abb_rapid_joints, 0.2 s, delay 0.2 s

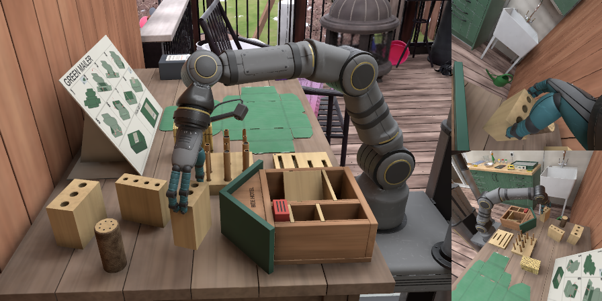R joints -11 20 9 69 28 68 -56, 497 235 985, 1 2 -100, 35 94 2, 69, tips 13 -1 105, 18 80 106, 4 81 105. Torso joints 373. Base. Camera 429 824 1400, 1 -87 -49, -100 1 -3
MoveAbsJ [-10.9,20.0,8.6,68.6,27.9,68.4,-56.2], vmax, fine, tool0;
g_MoveTo 68.8;
Set_thumb [12.9,-1.0,104.7];
Set_index [17.8,80.2,105.7];
Set_middle [3.5,80.7,105.4];
Set_torso [373.0];
Set_base [0.0,0.0,0.0];

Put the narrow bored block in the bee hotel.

MoveAbsJ [-19.9,14.0,5.4,69.3,16.1,62.6,-29.1], vmax, fine, tool0;
g_MoveTo 54.0;
Set_thumb [13.0,19.0,105.6];
Set_index [17.4,67.1,106.6];
Set_middle [3.5,73.5,105.4];
